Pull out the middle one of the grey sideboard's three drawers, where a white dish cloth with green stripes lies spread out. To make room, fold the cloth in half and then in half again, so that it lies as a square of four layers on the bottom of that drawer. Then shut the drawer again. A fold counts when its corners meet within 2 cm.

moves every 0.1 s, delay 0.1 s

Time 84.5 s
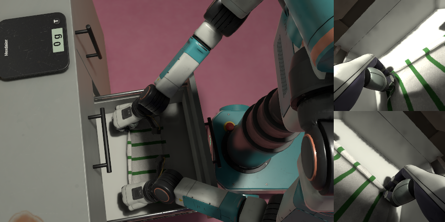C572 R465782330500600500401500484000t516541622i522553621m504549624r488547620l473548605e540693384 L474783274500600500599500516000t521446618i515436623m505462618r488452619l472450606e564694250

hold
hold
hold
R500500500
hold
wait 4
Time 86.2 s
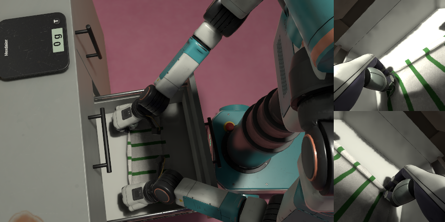C572 R465783329500600500401500483000t516541622i522553621m504549624r488547620l473548605e540693384 L474783274500600500599500516000t521446618i515436623m505462618r488452619l472450606e565694250

L500500500
L500500501
hold
L499499500
hold
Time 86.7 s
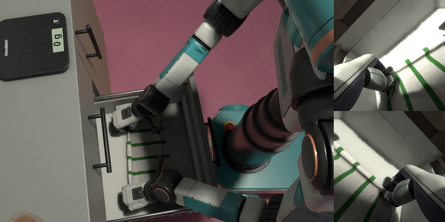C572 R465783330500600500401500484000t516541622i522553621m504549624r488547620l473548605e540693384 L474783274500600500599500516000t521446618i515436623m505462618r488452619l472450606e564694250

hold
L501500499
hold
hold
hold
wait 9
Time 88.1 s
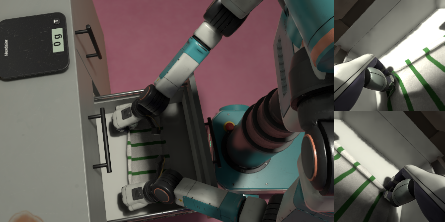C572 R465783329500600500401500484000t516541622i522553621m504549624r488547620l473548605e540693384 L474783274500600500599500516000t521446618i515436623m505462618r488452619l472450606e564694250

hold
hold
hold
hold
hold
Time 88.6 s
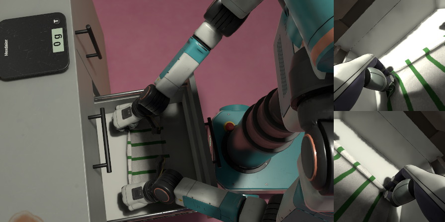C572 R465783330500600500401500484000t516541622i522553621m504549624r488547620l473548605e540693384 L474783274500600500599500516000t521446618i515436623m505462618r488452619l472450606e564694250

hold
hold
hold
L501499500
hold
L500500500
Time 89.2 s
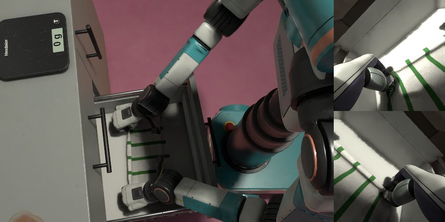C572 R465783330500600500401500484000t516541622i522553621m504549624r488547620l473548605e540693384 L474783274500600500599500516000t521446618i515436623m505462618r488452619l472450606e564694250

hold
hold
hold
hold
hold
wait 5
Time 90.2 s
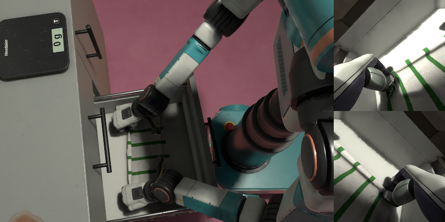C572 R465783330500600500401500484000t516541622i522553621m504549624r488547620l473548605e540693384 L474783274500600500599500516000t521446618i515436623m505462618r488452619l472450606e564694250

hold
hold
hold
L500500499
L500499500
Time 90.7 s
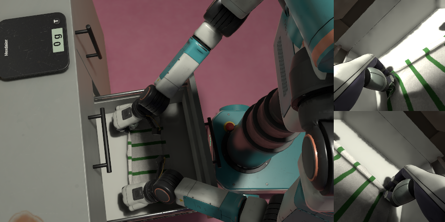C572 R465783329500600500401500483000t516541622i522553621m504549624r488547620l473548605e540693384 L474783274500600500599500516000t521446618i515436623m505462618r488452619l472450606e565694250

hold
hold
L500500500
hold
L500500499500499500500
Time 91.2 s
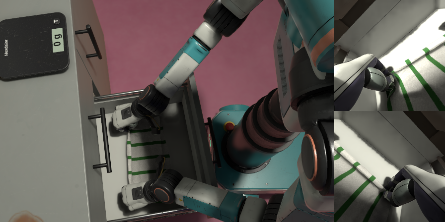C572 R465783330500600500401500484000t516541622i522553621m504549624r488547620l473548605e540693384 L474783274500600500599500516000t521446618i515436623m505462618r488452619l472450606e564694250

hold
hold
hold
hold
hold
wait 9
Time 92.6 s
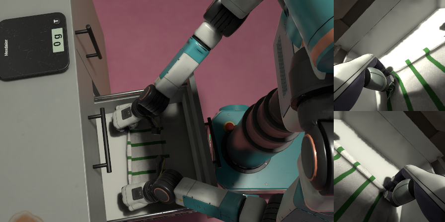C572 R465783329500600500401500484000t516541622i522553621m504549624r488547620l473548605e540693384 L474783274500600500599500516000t521446618i515436623m505462618r488452619l472450606e564694250

hold
hold
hold
L501499499
hold
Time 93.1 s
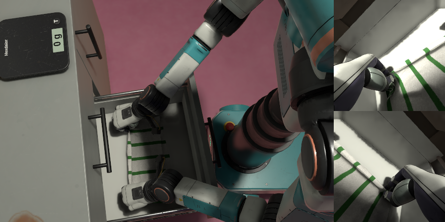C572 R465783330500600500401500484000t516541622i522553621m504549624r488547620l473548605e540693384 L474783274500600500599500516000t521446618i515436623m505462618r488452619l472450606e564694250

hold
L500500500
hold
Rt506537476i497478489m501488493r500502500l499502501 Lt500475482i504526492m500500499r500499501l500499500
R500499501t503519489i499493497m500502498r499509501l497509502 L499499500t497494494i504515496m499488503r499489502l498492502
R499499501t500490499i501515502m499517500r499523501l497521503 Lt494523503i504496500m498470506r499477501l499477502
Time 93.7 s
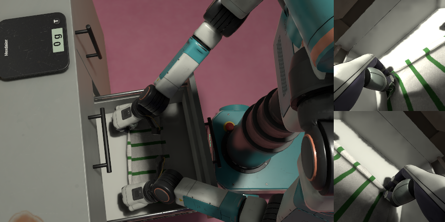C572 R465783329500600500401500484000t516541622i522553621m504549624r488548620l473549606e540693384 L474783274500600500599500517000t521446618i515436623m505462618r488452620l472449606e564694250

Rt499475500i500520502m499527500r499528500l500528501 L499499500t494533505i504485500m498461506r499476500l500475500
R497498499t499469502i498525501m500523500r501520499 L498499500t493538504i504483501m500474502r501481498
R494497498t499481501i498515500m501514499r501510499 L494497499t497522501i502489500m501486499l501491499
R491496498t500494500i499506500r501504499l501505499 L491496499t499509500m501496499r501494499l501495499
R490495498 L490494498t500501500
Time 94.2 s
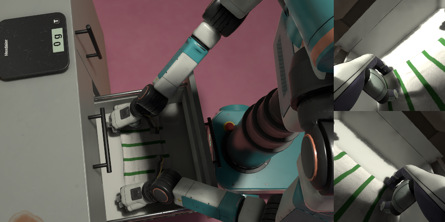C572 R463782329500600500401500484046t515516622i521579623m504577623r487577620l472578607e539693383 L472782274500600500599500516046t515483622i521421623m504423623r487423620l471422607e563694250

R491490498m500501500 L492490499
R495482499e495497509 L494483500
R498477500500498500500e496496516 L497477500500503500500
R500475499500491500500 L501474501500510500500
R503478498500484500500 L506477502500516500500
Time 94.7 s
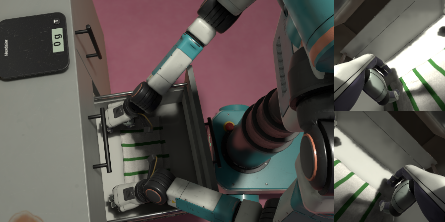C572 R459775329500600500402500482048t515516622i521580623m504579623r488579619l472581607e536691387 L468775273500600500599500515048t515484622i521420623m504421623r488420619l472420607e562693246

R505485499500482500500 L509484504500518500500
R506491499500482500500 L511490506500518500500
R506492498500482500500 L512493507500518500500
R506493497499483499500 L513495506501518500500
R507495497499483499500 L514495506501517500500
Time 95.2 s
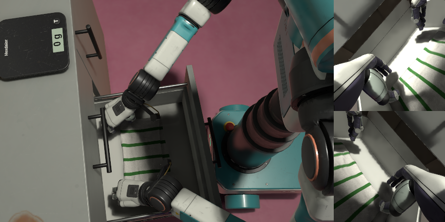C572 R462767328500600501412500452048t515516622i521579623m504579623r488579619l472581607e531686398 L473767276500600499598500483048t515484622i521420623m504421623r488420619l472419607e562687230

R507495498500482500500 L514495506500517500500
R508495498500482500500 L514495506500518500500
R508495497500482500500 L514495505501518500500
R507495497500482499500 L514495505501517500500
R507495497500483499500 L514495506500517500500
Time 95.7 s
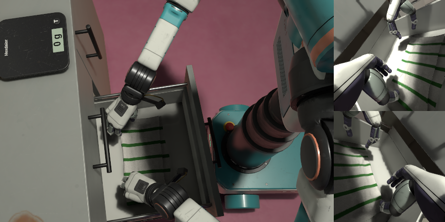C572 R466764326500600500433500426048t515516622i521579623m504579623r488579619l472581607e521678405 L481764279500600500587500451048t515484622i521420623m504421623r488420619l472419607e557679218

R507496497499483500500e473478504 L514496507500517499500
R507496497499482500500e470476501 L514496506500518499500
R506495498500482499500 L514495506500518500500
R506495498500485499500 L511495505500515500500
L506497503
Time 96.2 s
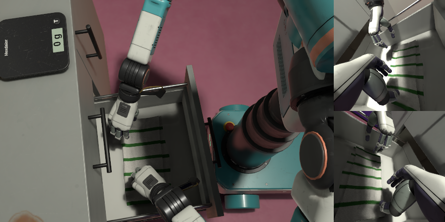C572 R470762324500600500462500408048t515516622i521579623m504579623r488579619l472581607e506666407 L489762282500600499566500425048t515484622i521420623m504421623r488420619l472419607e548671210

R501499500500498500500
L501500501501500500500
R500499500 L500500500
R501500500
hold
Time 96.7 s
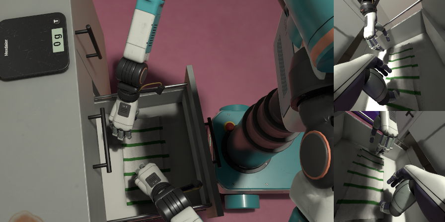C572 R470761325500600500468500405048t515516622i521579623m504579623r488579619l472581607e503663406 L490762283500600500561500420048t515484622i521420623m504421623r488420619l472419607e545669208

R500500499
R500500499
R501500499
hold
hold
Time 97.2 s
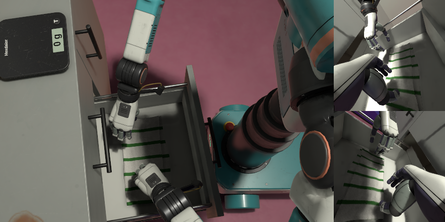C572 R471762324500600500468500405048t515516622i521579623m504579623r488579619l472581607e503664406 L490762283500600500561500421048t515484622i521420623m504421623r488420619l472419607e545669208

R499504492500495500500 L501504506500507500500
R497509484500489500500e473487470 L501509512500513500500
R492511483500487500500e475490465 L501510513500514500500
R492510484501487501500e490502472 L502509513500514500500
R495510482500487501500e504516477 L502510514500514500500
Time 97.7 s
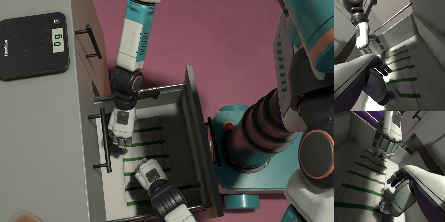C572 R469765319500600500481500402048t515516622i521579623m504579623r488579619l472581607e495660396 L491765287500600500548500412048t515484622i521420623m504421623r488420619l472419607e537668210

R497513477499486500500e511524473 L501513518500516500500
R499516473500486500500 L500516523500517501500
R502518471500487501500 L497518528500516501500
R504518471500489501500 L497519531500514500500e446494543
R504519481500493500500 L496519521499509500500e456494541
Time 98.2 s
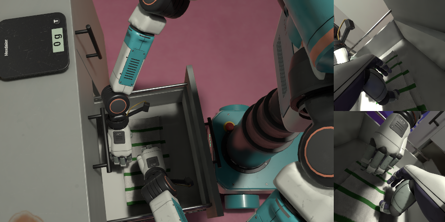C572 R468773306500600500506500400048t515516622i521579623m504579623r488579619l472581607e499671378 L491773298499600501520501402048t515484622i521420623m504421623r488420619l472419607e517668221

R501520492 L496519506e494509520
R500518499500499501500 L501517499
R501514500 L505515498
R499510501 L501510500
R500507502 L500507501
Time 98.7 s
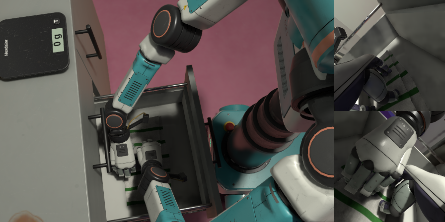C572 R469783300499600499513500401048t515516622i521579623m504579623r488579619l472581607e506678360 L490782303499600500513500401048t515484622i521420623m504421623r488420619l472419607e513672232

R499504501 L500504500
R500503501 L500503500
R501503501
Rt499499501 Lt500499500
hold
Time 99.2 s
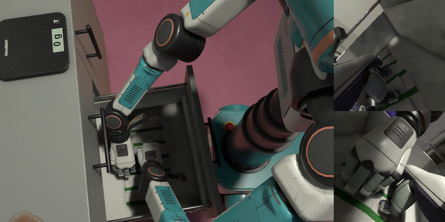C572 R468784301499600500512500401047t516517621i521579623m504579623r488579619l472581607e507678355 L490784304499600500512500401049t515485622i521420623m504421623r488420619l472419607e515675234

Rt498499501m499500500
Ri500499500r500499500l500499500 Li500501500r500501500l500501500
R502502501t499503500i500495500m500496500r500496500l500496501 Lt500495500i500505500m500504500r500504500l500504501
Rm500495500r500495500 L503502500r500505500
Rt500504500i500495500r500495500 L502502500i500505500m500505500r500505500
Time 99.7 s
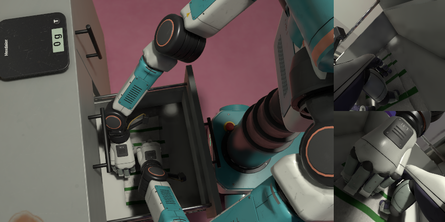C572 R468784301499600500512500401046t515516622i521578623m504578623r488578619l472579607e507678355 L489784304499600500512500401047t515485622i521422623m504422623r488422619l472421607e515675234

Ri500495500m500496500r500495500l500496501 Li500504500m500504500r500505500l501505500
Ri500495500m500496500r500495500l500495500 L502502499t501497500m500504500r500505500l501505500
Rt500504500i500495500m500496500r500495500l501495500 Lt501496500i500504500m500504500r500505500l500505500
Ri500495500m500496500r500495500l501495500 Lt501496500m500504500r500505500l500506500
Rt500505500i500495500m500496500r500495500l500493500 Lt501496500i500503500m500504500r500505500l500507500
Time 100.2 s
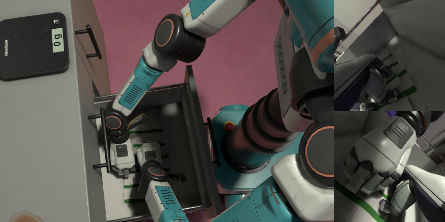C572 R468784301499600500512500401037t515518622i521570623m504571622r488570619l472572608e507678355 L489784304499600500512500401038t514481622i521428623m504428623r488430619l473428607e515675233

Ri500495500m500496501r500495500l500493500 Lt500495500i500503500m500504500r500505500l500506500
Rt499505501i500494500m500496501r500495500l500495500 Li500503500m500504500r500505500l500505500
Ri500494499m500496500r500495500l500496500 Lt500496500i500503500m500504500r500505500
R502502502t499505500i500494499m500495500r500495500l500496500 Lt501496500i500503500m500504500r500505500l500504500
Rt500506500m500495500r500495500l500496500 Lt501495500i500503500m500504500r500505500
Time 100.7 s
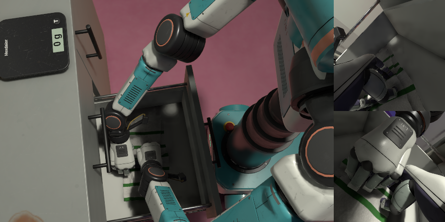C572 R468784300499600500513500401026t515522622i521562623m504565623r488562619l472564608e507678355 L489784304499600500512500401028t514476622i521433623m504434622r488438619l472437608e515675233

Rt500506500m500495500r500495500l500496500 Li500503500m500504500r500505500l500503500
Rt500505500i500497499m500495500r500495500l500496500 Lt501496501i500503500m500504501r500505500l500503500
Rt499506500i500496499m500495500r500495500l500496500 Lt500496501i500503500m500504501r500505500l500503500
Rt499506500m500495500r500495500l500495499 Lt500495500i501503499m500505500r500505500l500503500
Rt500505500i500503501m500495500r500495500l500495499 Lt501494500i501504499m500506500r500505500l500504499
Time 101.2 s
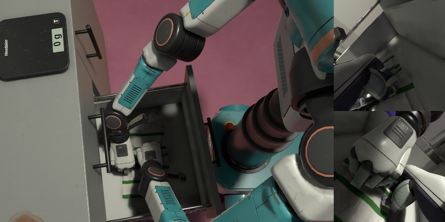C572 R468784301499600500512500401012t515529622i521556621m504556623r488554620l472557608e507678356 L489784304499600500512501401017t514471622i521438623m504440623r488446620l472442608e515675233

Rt500505500i500501500m500495500r500496500l500496499 Lt501494500i500502500m500505500r500505500l500505499
Rt500505500i500497499m500495500r500497500l500496499 Lt501494500i500499500m500505500
Rt500505500i500498499m500496500 Lt500495500i500499500m500505500l501500500
Rt500503500i500503501m500497500 Lt501495500i500502500m500505500l500501500
Rt499500500i500505501 Lt501494500i500501500m500505500l500503499
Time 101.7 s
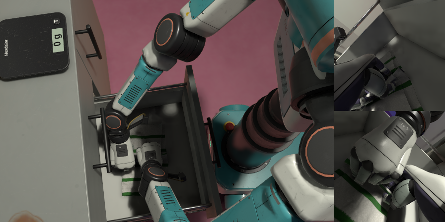C572 R468784301499600500512500401002t515535622i521555621m504550623r488548620l472550606e507678356 L489784304499600500512500401005t514464622i521440622m504448623r487452620l472447607e515675233

Lt501498499m500501499
Ri500499500 Lt501498499i500502500
Ri500496499 Li500505499
Ri500496499
R501502502t500501500i500496499 Li500505499
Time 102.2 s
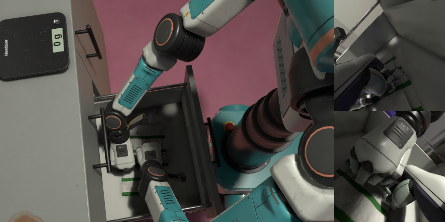C572 R468784300499600500513500401004t515534622i521558622m504548623r488548620l472550606e507678356 L489784304499600500512500401003t514464622i521443622m504448623r488452620l472450606e515675233

Li500505499m500501500
Ri500497499 Li500505499
R501502502i500496499 Lt501497499i500503499
Lt503480492i499509496m501506497
Lt506466482i498517492m501510495
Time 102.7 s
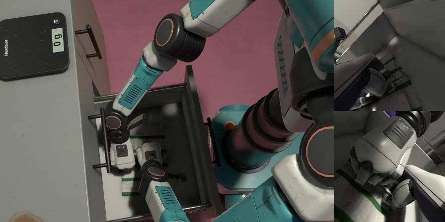C572 R468784300499600500513500401001t515534622i521553621m504548623r488548620l472550606e507678355 L489784304499600500512501401001t514464622i522448620m503449623r488452620l472450606e515675233

Ri500496499 Lt508459474i498522489m501513493
Rt501512496i499495498m501496498
Rt503527488i499487495m501492496 Li498522489
Rt505539477i498480490m501487493 Lm499513493
Rt505540476i497479490
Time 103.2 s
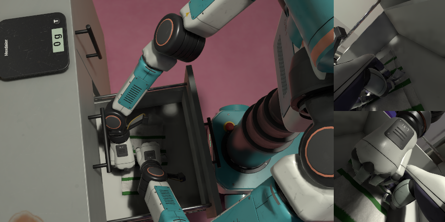C572 R468784300499600500512500401000t516536621i522551620m504548623r488548620l472550606e507678355 L489784304498600501512501401000t515462622i521447620m507448623r488452620l472450606e515675234

Ri496479489 Lt507460474i498523488m499514492
Rt505540475 Lm502514493
Ri497478488m501487492
hold
hold
Ri497477488
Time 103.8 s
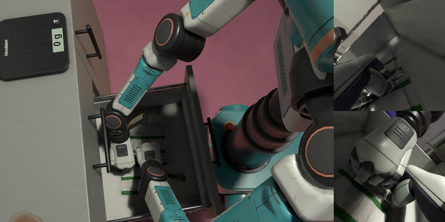C572 R468784301499600499512500401000t516538621i522552620m504548623r488548620l472550606e507678356 L489784304498600501512501401000t514461622i521447620m505448623r487452620l472450606e515675234

Rm502487493
hold
hold
hold
Lt508460474
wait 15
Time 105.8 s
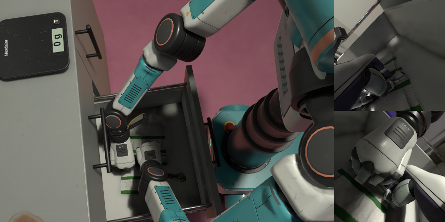C572 R468784301499600499512499401000t516538621i522553620m504548623r488548620l472550606e507678356 L489784304498600501512501401000t514461621i521447620m505448624r487452620l472450606e515675234

hold
hold
hold
hold
R500500500500500500500 L500500500500500500500
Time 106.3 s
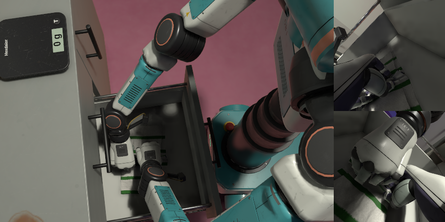C572 R468784301499600499512499401000t516538621i522553620m504548623r488548620l472550606e507678356 L489784304498600501512501401000t514461621i521447620m505448624r487452620l472450606e515675233

hold
hold
hold
R500500500 L500500500
hold
hold
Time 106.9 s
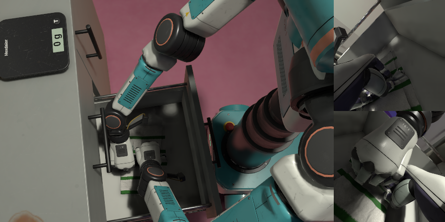C572 R468784300499600499512499401000t517539621i522553620m504548623r488548620l472550606e507678356 L488784304498600501512501401000t514461621i521447620m505448624r488452620l472450606e515675233

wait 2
Rt504535479i498479490m502490494r500502500l500501500 Lt507464478i498520490m500513493r500498500l501500500
Rt501516492i499496498m500505499r499509501l498510502 Lt504483491i500504498m499498498r499490501l498489502
Rt499489500i500517502m500525502r499526501l498521502 Lt502510500i500483503m500482500r499474501l499480502
Rt499476501i500525502m500530501r498527500l500525501 Lt502523501i499474503m501476500r499476500l501477501
Rt499472502i500524502m501523500r501518499l502518499 Lt501529502i499475501m501481499r501484499l501481499
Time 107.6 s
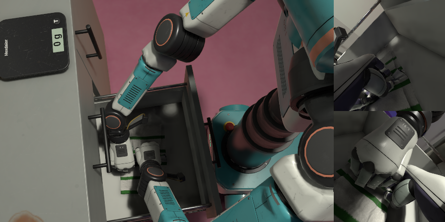C572 R468784300499600499512499401001t516540620i521557621m503555623r487559621l470560608e507678355 L489784304498600501512501401002t514459620i522443621m503442623r487440621l471440608e515675233

Rt499484501i500512501m503518498r501509499l502511499 Lt500517501i499488500m501484498r501491499
R500500501i500503500m503512498r501504499l501506499 Lm501492499l501495499
Rt500497500i500504500m501502499l501503499 Li500501500m500498500r500497499
Rt501507499i500499500m499492500r500497500l501498500 Lt500497500i500502500r500501499
Rt501518496i499492500m499488500 Lt500490498i500505500m500504500r500504500l500503501
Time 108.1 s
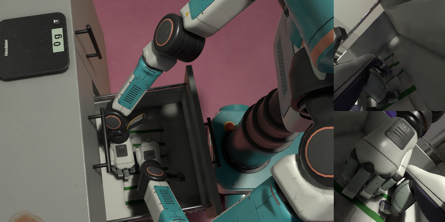C572 R468784300499600499512499401051t515516622i521580623m505584622r487579619l472581607e507678355 L488784304498600501512501401050t516485622i521420623m504419622r487421620l473421606e515675234

Rt502528492i499485499m499488499l500497501 Lt501485497i500508499m500505499r500505500
Rm500492499r500498500 Lt500490498i500506499m500505500r500505500l500504501
Rt501511497i500490498m500490499r500495500l500495501 Lt499507501i500497500m500500501r500497500l500497499
Rt499498503i500497499m500493500r500492500l500492501 Lt499512502i500493501m500497501r500494500l500495499
Rt499493505r500490500l500490500
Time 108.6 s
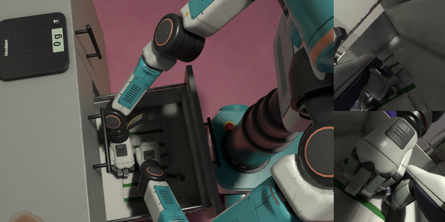C572 R468784301499600499512500401008t517543615i520566622m504567621r487574620l472576607e507678355 L488784304498600501512501401033t516474620i521427622m504424622r487426619l473424607e515675234

Rt499492504i500502501m500498501r500492500l500491500
Rt499494503i501502501r500494500
Rt499495502l500497500
Rm500499501r500497500l500497500
L502499499
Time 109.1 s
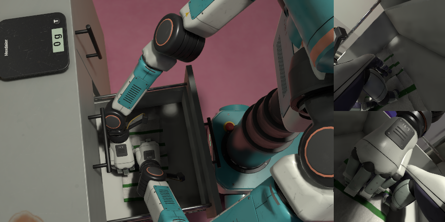C572 R468784301499600499512499401015t515534621i521567623m504562622r487562620l472564608e507678355 L488784304498600501512501401047t515484622i521421623m504421623r487420619l473419607e515675234

Rr500498500 L502499499500500499500
Rl500499500
Rt500499501
hold
Rm500499500r500499500
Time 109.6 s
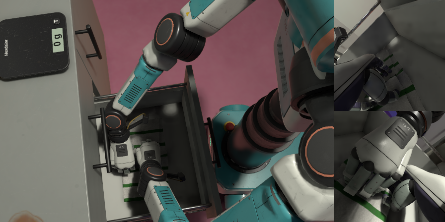C572 R468784301499600499512499401017t515532621i521567623m504561623r487560620l472561608e507678356 L489784304499600501512501401048t515484622i521421623m504421623r487420619l473419607e515675233

Rl500499500
R500499500
R500495500t500495500i500503500m500505500r500506500l500505500
R502491501t500488500i500509500m500514500r500515500l500513500
R501489503t500485500i500512500m500514500r500519500l500518499
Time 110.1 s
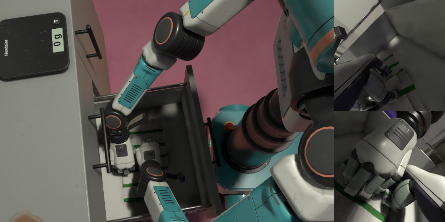C572 R468783300499600499512500401018t515531622i521567623m504562623r487560620l472562608e507678358 L489784304499600501512501401048t515484622i521421623m504421623r487420619l473419607e515675233

R500490504m500513500l500513499
R499494505500501499500r500508499l500509499
R499498506
R499500505500500500500
R499501504
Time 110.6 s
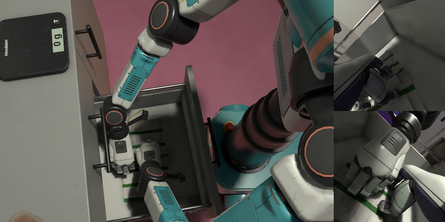C572 R468780303500600500511500401048t515516622i521579623m504579623r487580619l472581607e504677367 L489784304499600501512501401048t515484622i521421623m504421623r487420619l473419607e515675233

hold
hold
R500501500
R499505500
R499510499
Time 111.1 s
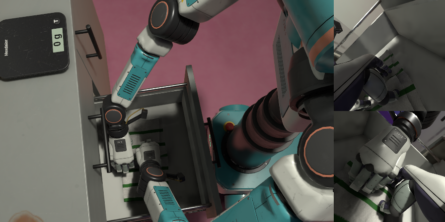C572 R468780304500600500512500401048t515516622i521579623m504579623r487580619l472582606e504677367 L489784304499600501512501401048t515484622i521421623m504421623r487420619l473419607e515675233

R500510498 L500500500
R501507500 L500500501
R500504501
R500503501
hold
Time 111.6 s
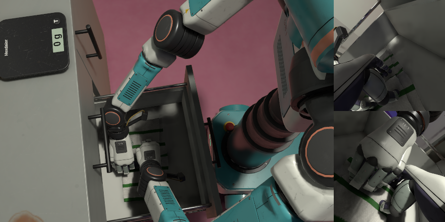C572 R467784303500600500512500401048t516516622i521579623m504579623r487580619l472582606e507678358 L489784304499600501512501401048t515484622i521421623m504421623r487420619l473419607e515675234

hold
R502502500t499502500i500498500m500498500r500498500l501498500 L500500499
Rt499505500i500495500m500495500r500495500l501495501
R501502501l500497501
Ri500495500m500495500r500495500
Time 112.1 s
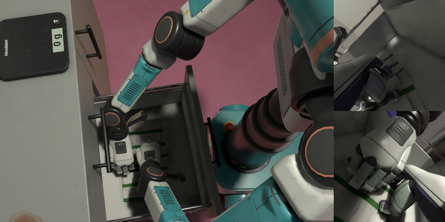C572 R467784303499600500512500401045t516517622i521577623m504577623r487578619l473579607e507678357 L489784304499600501512501401048t515484622i521421623m504421623r487420619l473419607e515675233

Rm500496500r500496500l500496501
Ri500496500m500496500r500496500l500495501
Rt499503500m500496500r500496500l500494500 L500499500
Rt499504500i500497500m500496500r500496500l500496500 L500499500
Ri500497500m500496500r500496500l500496500
